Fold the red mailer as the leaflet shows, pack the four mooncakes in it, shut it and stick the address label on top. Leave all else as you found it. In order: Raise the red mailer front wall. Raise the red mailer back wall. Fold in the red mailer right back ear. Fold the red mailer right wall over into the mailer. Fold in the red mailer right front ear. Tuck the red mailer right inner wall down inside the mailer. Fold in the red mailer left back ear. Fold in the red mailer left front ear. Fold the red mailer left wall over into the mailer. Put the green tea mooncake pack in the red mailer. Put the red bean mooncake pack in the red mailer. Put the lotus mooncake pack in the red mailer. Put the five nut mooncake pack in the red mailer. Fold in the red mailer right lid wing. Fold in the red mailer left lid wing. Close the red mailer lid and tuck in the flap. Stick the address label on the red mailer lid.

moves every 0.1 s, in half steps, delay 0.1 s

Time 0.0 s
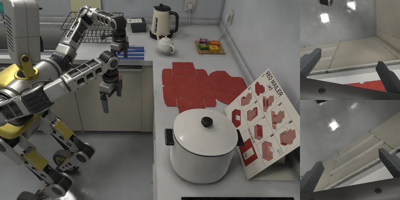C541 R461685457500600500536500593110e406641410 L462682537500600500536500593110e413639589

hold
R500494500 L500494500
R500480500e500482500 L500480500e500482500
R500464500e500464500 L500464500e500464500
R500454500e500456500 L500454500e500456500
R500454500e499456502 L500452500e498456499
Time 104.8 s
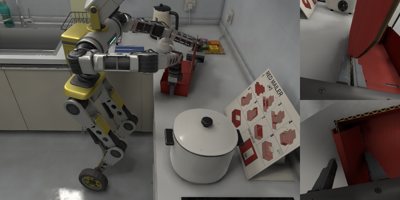C541 R534720525500600500522500598055e498639468 L566712571475526407403500526002e512674627

hold
hold
R496500504500502500460
R493500507500504500460
R495500506500504500460
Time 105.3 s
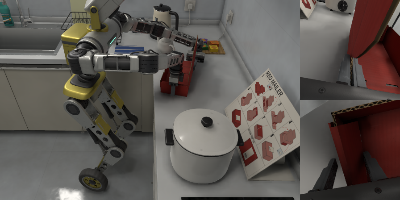C541 R534720525500600500523500597037e498639469 L566712571475526407404500526002e512674627

R498500502500502500478
hold
R502500502500498500500
hold
hold
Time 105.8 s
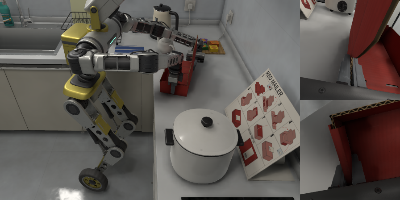C541 R534721525500600499524501597009e498639469 L566712571475526407404500526002e512674626

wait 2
R502500504502498500507
hold
R502506504
R502514504
R502518504
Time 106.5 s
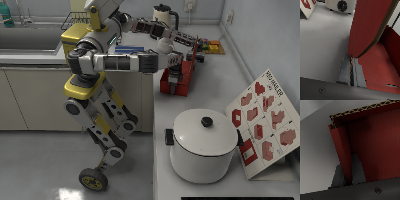C541 R534721525500600499524500597009e498639469 L566712571475527407404500526002e512674626

R502518504
R502524504
R502528504
R500526504500498502507
hold
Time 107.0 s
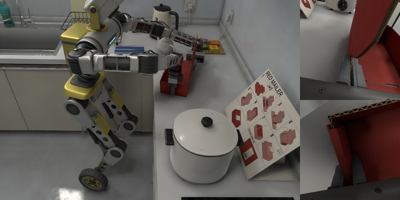C541 R534722525501600499525500597010e499640469 L566712571475527407404501526002e512674626

hold
hold
hold
R500516504
hold
hold
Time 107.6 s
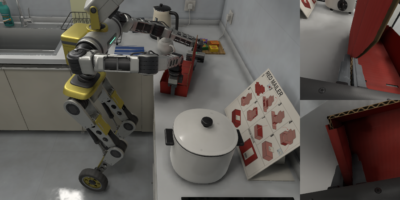C541 R534723525501600499524501597010e499641469 L566712571475527407404501526002e512674627

R500514504500500500504 L494514497500502504540
R500510504 L494514497500502504540
R500506504 L494514497500502504540
L500500496498502500519
hold
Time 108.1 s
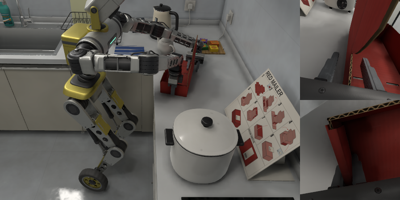C541 R534723525501600499525501597009e499641469 L565714571474527407404499527044e511675626

hold
hold
hold
R505502487e499494494 L505500490502500500500
R512502467 L512500481504498500500
R515500451 L517500476506498499500
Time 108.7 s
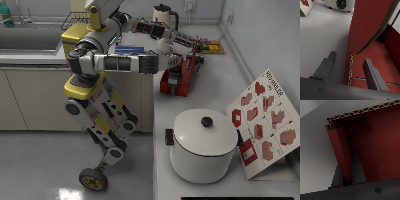C541 R534723525501600499524500597009e498640469 L565714571473527408404500528054e512675625

R514500445500502502500 L519502474508498497500
R516500445 L521502474508498497500
R516502445 L521502474508498497500
R516502447 L519502474508500497500
R516500447 L521502476508500497500
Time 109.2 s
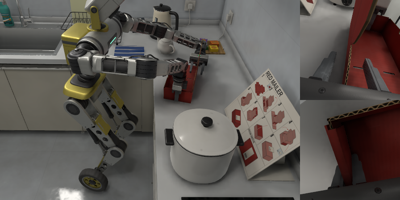C541 R539723510500600500525500597009e496640459 L571714563476534409403500526054e515673620

R516500445 L521502476510498497500
R516500447 L521502476508498497500
R513500455 L516502480506498499500
R510502467 L512502483506500499500
R506502483 L497502494513500495500
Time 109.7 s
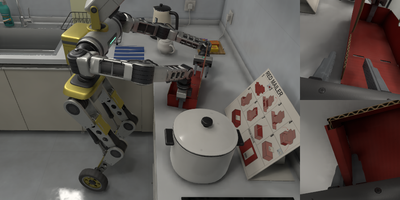C541 R543723496500600500525500597009e493641452 L576714557477542412403500525054e519672613

R503504494 L478502500521500492500
L465502508527498489500
L459502506531498489500
L460502502532498487500
L460502496532500485500
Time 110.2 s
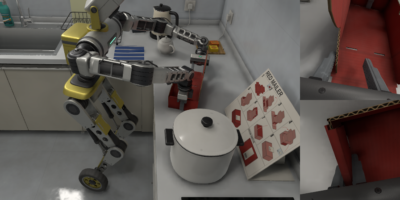C541 R544723494501600500524500597009e493641450 L570715557482561423403502524055e515666627

L463504486532500483500
L468504478530498481500
L472502477528498481500
L474502477528498483500
L480502476526496483500
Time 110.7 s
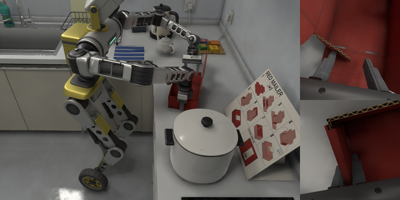C541 R544723494500600500524500597009e493641450 L561716553496583444404512524054e512659634

L489502475522496484500e516476484
L496502477520496486500
L498502478517496488500
L498504478517496490500
L498502478517496490500
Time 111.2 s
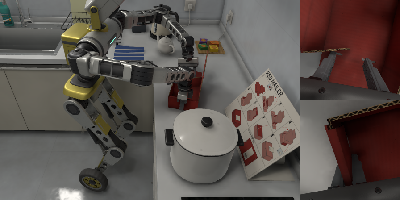C541 R544723494501600500525500597009e493641450 L558716547511592463405521524055e516653629

L500502480515496488500
L502502478515496488500
L507502475517496490500
L515502471517496490500
L524502468515496492500
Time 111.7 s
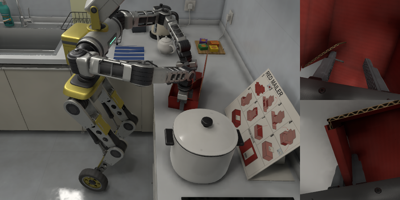C541 R544723494501600499525500597009e493641450 L558717541523595479407527523054e521651619

L525500471513496493500
L514496483512496497500
L500490500510498501500
L484482516507500509500
L473474529504500515500
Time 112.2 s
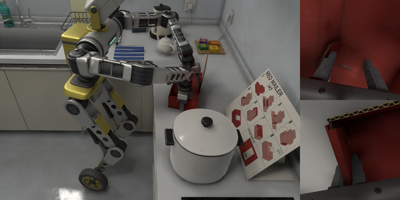C541 R544723494501600500525500597009e493641450 L562716536527596492407528524054e526650608

L476464536504500517500
L482456538504500519500
L475454544504500519500
L460462552504500519500
L439478558502500514500
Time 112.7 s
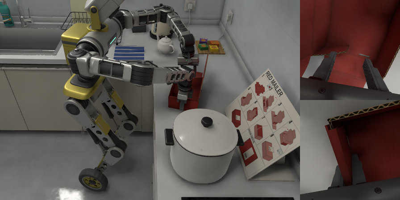C541 R544723494501600500525500597009e493641450 L555705546512599496404513525054e523645615

L423492562501500512500
L415498563499500510500
L417502561499500510500e455500568
L430520549499500508500e460502554
L450540535499500506500
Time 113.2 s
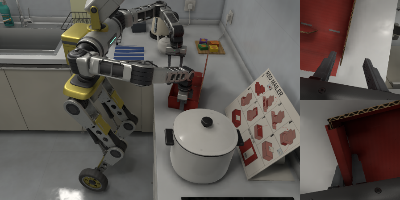C541 R544723494500600500525500597009e493641450 L535702563501600496403502525054e513644634

L478556518
L502560504
L529542493
L550518485
L558504480
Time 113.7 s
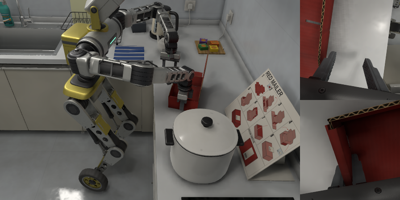C541 R544723494500600500525500597009e493641450 L531715567499600496403500525054e510648637

L557502476
L550502467
L541500458
L524498448
L506498442
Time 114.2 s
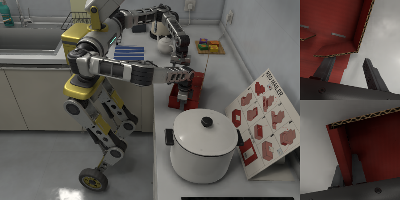C541 R544723494500600500526500597009e493641451 L545716559498600496403499525054e518649626

L490500441e523498450
L482500442500500500500e519496458
L473500453e514498465
L467500466
L478500484
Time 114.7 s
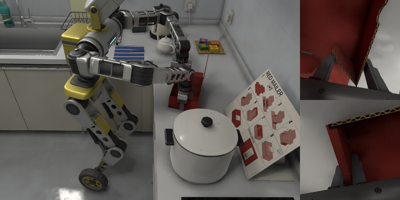C541 R544723494500600500525500597009e493641450 L542715544498600496403499525054e524649614

hold
hold
hold
L500500500500500500460
L500500500500500500460
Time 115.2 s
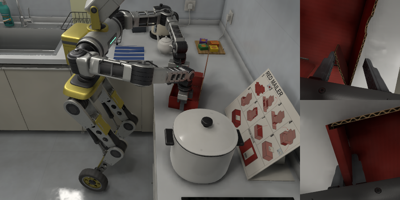C541 R544723494500600499525500597009e493641450 L540715542498600496403500525052e524649613

L500500500500500500472
hold
hold
hold
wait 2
L502500498500500500535
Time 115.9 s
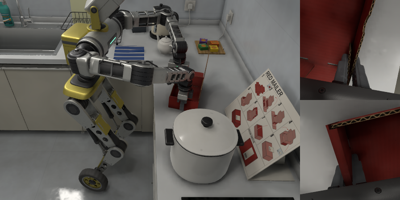C541 R544723494500600499526500597009e493641450 L539715542499600496403500525010e524649613

hold
hold
hold
R500504502500500500500 L500486502
L504458502
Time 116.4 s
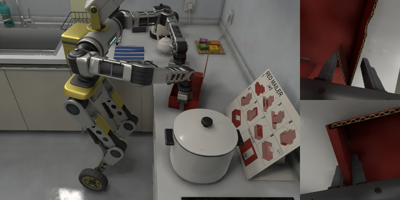C541 R544723494500600499525500597009e493641450 L540715541499600496403500525045e524649613

L514444518496502500500
L526448543490508501500
R500504502502500500500 L535466566484514502500
R500502500508500499500 L542488579480518500500
R500502500514500498500 L545502585478520500500
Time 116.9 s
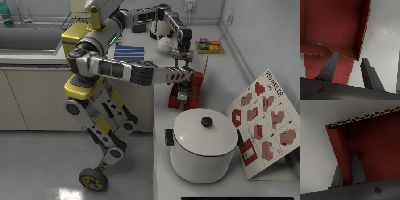C541 R544723494501600501525499597009e493641450 L546703552498599487405502532045e520645623

R498502500517500496500 L545504587478520502500
R498502500517500496500 L545504587478520502500
R500502500514500498500 L545504587478520500500
R500502500510500497500 L543502587478522500500
L543502587478522500500
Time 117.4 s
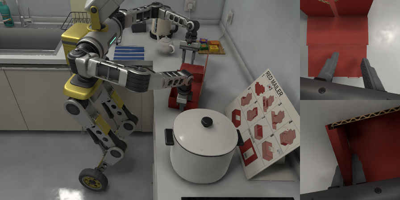C541 R544723494504599514525485596009e489643443 L558704577493594467413510548045e508649640

L540512579478520498500e491506509
L531528564478520498500
L522544541478518498500
L510558517480516498500
L500554498484514496500
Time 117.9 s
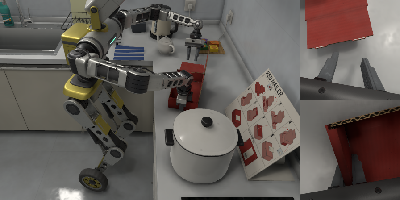C541 R544723494505599515525484595009e489643442 L567711593486585449423523559045e506653642

L494536477489512493500
L492518465495510493500
L490506461499508494500
L493500469498506496500
L498500486
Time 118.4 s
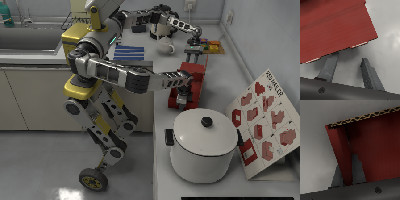C541 R544723494505599515525484595009e489643442 L565718586485582444431532565045e507658640

hold
hold
R500502502496500502500e505490511 L497496490496508496500
R500502502492500503500 L496492479495516489500
R502502504492500503500 L493488471492524485500
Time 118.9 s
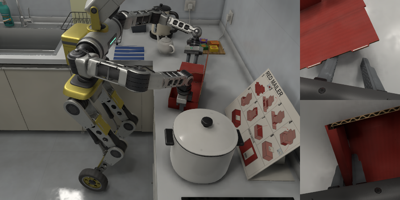C541 R543723493504599512525487596009e489642443 L565718585485581443434535567045e507658640

R501502506492500503500 L494486465490528483500
R501502506492500503500 L492490465488528483500e505498494
R501502506492500503500 L492492465488530481500
R501504506494502501500 L492490465486530480500
R501504506496502502500 L490488461486528482500
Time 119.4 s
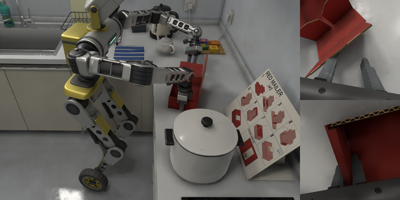C541 R543723493500600500524500597009e492640449 L564714577485578439459552575044e507658640

L485488456486528482500
L489488457484528480500
L489490457484526482500
L488492459488522485500
L488492461490520485500
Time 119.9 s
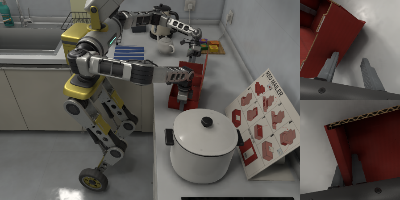C541 R543723493500600499524501597009e493640451 L561709566483571432487567573045e508660638

L486494460490518485500
L487496456489518487500
L485500452491516487500
L484504446495514487500
L482506446499514488500
